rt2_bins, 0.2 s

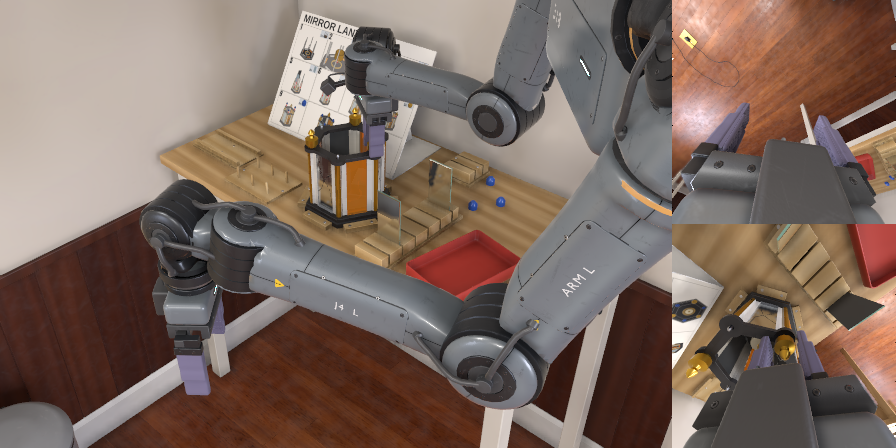R 290 -587 177, 0 0 -100, -25 97 0, 37. L 496 63 247, 0 0 -100, 0 -100 0, 94. Base. Camera 281 712 917, 6 -81 -58, -100 -5 -3

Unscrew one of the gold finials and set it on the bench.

0 128 128 128 128 127 122 255 128 128 128 128 128 128 0 128 128 128
